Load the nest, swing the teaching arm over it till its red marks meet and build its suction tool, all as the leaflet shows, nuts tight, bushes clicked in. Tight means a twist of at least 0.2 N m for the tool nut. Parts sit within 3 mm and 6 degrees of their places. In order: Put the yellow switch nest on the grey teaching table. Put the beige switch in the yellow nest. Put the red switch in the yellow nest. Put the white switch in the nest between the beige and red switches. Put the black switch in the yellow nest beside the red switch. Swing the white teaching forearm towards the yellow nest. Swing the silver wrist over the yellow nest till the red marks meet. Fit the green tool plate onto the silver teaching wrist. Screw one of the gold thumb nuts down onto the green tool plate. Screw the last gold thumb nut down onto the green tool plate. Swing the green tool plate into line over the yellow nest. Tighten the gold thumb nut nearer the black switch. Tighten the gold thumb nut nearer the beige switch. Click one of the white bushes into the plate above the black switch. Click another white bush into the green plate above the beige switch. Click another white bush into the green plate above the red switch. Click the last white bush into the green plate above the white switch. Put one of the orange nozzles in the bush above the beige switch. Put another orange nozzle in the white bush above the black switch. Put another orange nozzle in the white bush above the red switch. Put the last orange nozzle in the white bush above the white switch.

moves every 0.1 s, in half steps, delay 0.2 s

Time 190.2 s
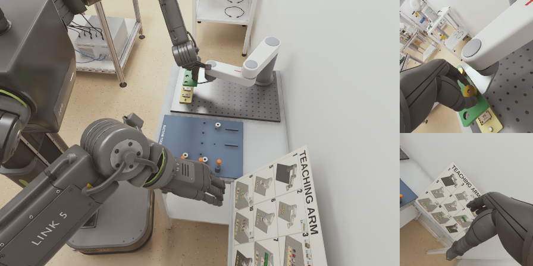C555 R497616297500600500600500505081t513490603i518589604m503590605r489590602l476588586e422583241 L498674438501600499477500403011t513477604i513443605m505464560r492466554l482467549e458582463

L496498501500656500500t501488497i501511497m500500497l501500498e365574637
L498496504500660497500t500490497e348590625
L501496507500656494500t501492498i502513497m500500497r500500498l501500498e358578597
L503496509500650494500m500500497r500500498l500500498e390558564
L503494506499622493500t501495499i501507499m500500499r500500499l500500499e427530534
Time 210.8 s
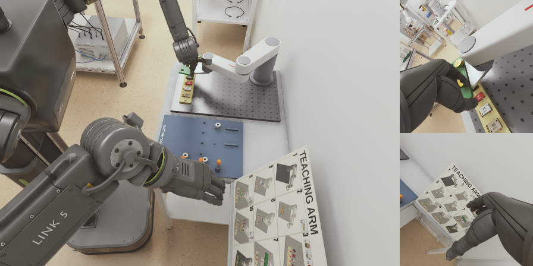C555 R497615297500600500600500505081t513490603i518589604m503590605r489590602l476588586e422584241 L496674445499600501487500401015t513481604i514442605m506464562r492466555l482467550e456583466

L497470503i499495500
R500498503 L499480501i500501500
Li501502500
Li501503500
hold
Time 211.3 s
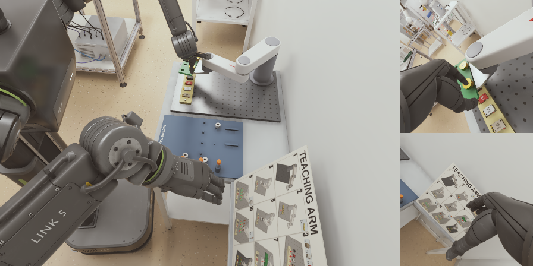C555 R497615297500600500600500506081t513490603i518589604m503590605r489590602l476588586e422584241 L495670446500600500488500401018t513481604i512438605m506464562r491466555l482467550e454579467

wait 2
Lt500503501i500496501m499500503
Lt500512502i500486502m499497517
Lt500522501i503478501m498481536
Lt500525498i506477498m498454538
Lt500518497i507484497m500455524
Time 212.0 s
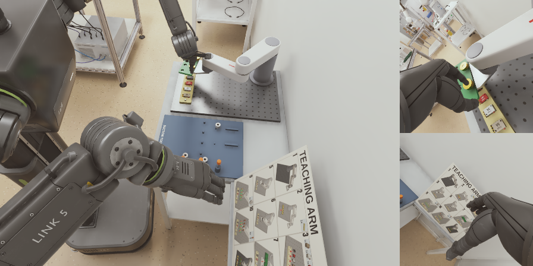C555 R497615297500600500600500505081t513490603i518589604m503590605r489590602l476588586e422583241 L495669445500600500487500401023t512485605i513435606m505464568r492466555l482467550e454578467

Lm502465507
Lm502484500
hold
L499496501497500500500t500498501i500503501m500504500
L498482504483500502500t500496501i500505501m500505500
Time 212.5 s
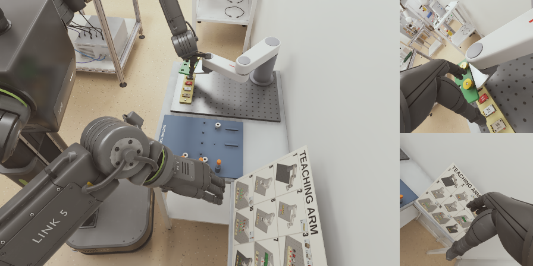C555 R497615297500600500600500505081t513490603i518589604m503590605r489590602l476588586e422583241 L495669445500600500487500401081t512510603i520411604m505413605r492466555l482467550e454578467

R497498500 L498464507467504503500t500496501m500505500
R494498500 L500446517455516507500t500495501i500505500m500503500
L501436527450532509500
L502446537456552512500
L503460544464568512500e415530567
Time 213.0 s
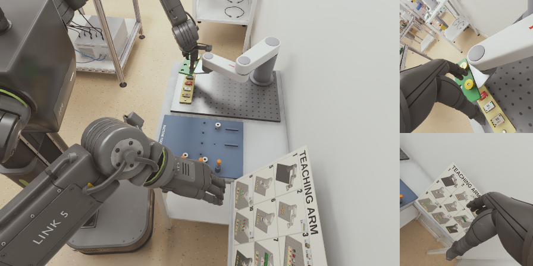C555 R497615297500600500600500506081t513490603i518589604m503590605r489590602l476588586e422584241 L495665446498599486485486402077t512506604i520417605m505417605r492466555l482467550e447577473

L505474548477580508500e428542555
L504482551489586505500t500501500m500501500e440544544
L504486551496586501500t500498501i500503501m500503500r500500499l500500499e445540535
L502492551500586500500t500500499i500499500m501500500r500499500l501500500e457542527
L500510550501586499500t500498500i500501500m500501500r500499500e466544522
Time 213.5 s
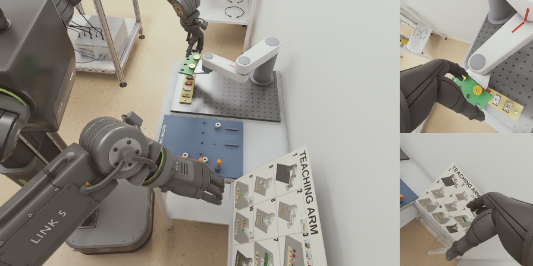C555 R497615297500600500600500506081t513490603i518589604m503590605r489590602l476588586e422584241 L495657453481593469452463420072t513503605i520419605m505418605r491466555l482467550e430582487

L500532550503588497500t500495501i500503500m500503500r500500499l500500499e468544519
L500550550504588490500t500501500i500499500m500499500r500501500l500500501e467546518
L500562550505588482500e461546517
L496566548505586468500t500503499r500500501l500500501
L495566547502582456500
